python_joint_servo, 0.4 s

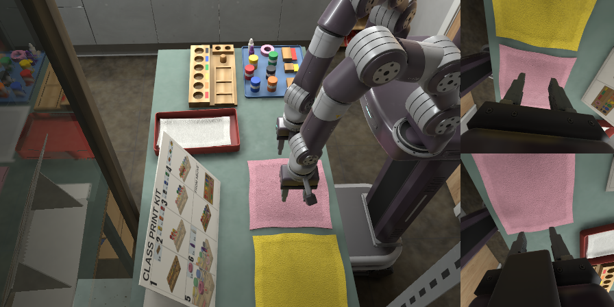R joints -43 40 21 93 1 26 -46, 361 94 136, 0 1 -100, 100 -4 0, 48. L joints 12 24 34 108 1 15 -105, 367 256 137, -1 -1 -100, 100 -3 -1, 48. Torso joints 793. Base. Camera 562 814 1120, -2 -58 -81, -100 3 0
right.servo_j([-0.752, 0.694, 0.361, 1.620, 0.020, 0.459, -0.800])
right.gripper.move(0.048)
left.servo_j([0.216, 0.412, 0.600, 1.889, 0.009, 0.254, -1.829])
left.gripper.move(0.048)
torso.move(0.793)
base.move(0.000, 0.000, 0.000)

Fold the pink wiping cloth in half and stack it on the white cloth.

right.servo_j([-0.745, 0.733, 0.387, 1.611, 0.022, 0.403, -0.809])
left.servo_j([0.200, 0.468, 0.632, 1.861, 0.013, 0.194, -1.817])
